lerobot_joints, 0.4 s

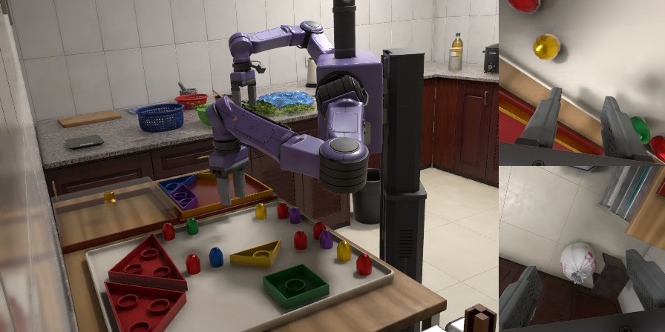R joints 150 61 46 123 85 104 -140, 400 -246 200, 0 0 -100, 36 93 0, 94. L joints 161 106 22 137 -53 -128 57, 343 335 77, 0 -2 -100, 48 88 -1, 45. Torso joints 726. Base. Camera 94 1388 502, 18 -93 -31, -98 -16 -8
{"right_j1.pos": 149.6, "right_j2.pos": 61.0, "right_j3.pos": 46.1, "right_j4.pos": 123.5, "right_j5.pos": 84.8, "right_j6.pos": 103.7, "right_j7.pos": -140.2, "right_grip.pos": 100, "left_j1.pos": 161.4, "left_j2.pos": 106.1, "left_j3.pos": 21.7, "left_j4.pos": 136.9, "left_j5.pos": -52.5, "left_j6.pos": -127.8, "left_j7.pos": 57.4, "left_grip.pos": 48, "t1.pos": 726.0, "forward.pos": 0.0, "left.pos": 0.0, "turn_left.pos": 0.0}

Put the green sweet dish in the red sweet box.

{"right_j1.pos": 149.6, "right_j2.pos": 60.9, "right_j3.pos": 46.1, "right_j4.pos": 123.6, "right_j5.pos": 84.7, "right_j6.pos": 103.7, "right_j7.pos": -140.2, "right_grip.pos": 100, "left_j1.pos": 139.4, "left_j2.pos": 125.4, "left_j3.pos": 51.7, "left_j4.pos": 136.1, "left_j5.pos": -46.5, "left_j6.pos": -146.3, "left_j7.pos": 42.0, "left_grip.pos": 48, "t1.pos": 726.5, "forward.pos": -0.2, "left.pos": 0.0, "turn_left.pos": 0.0}
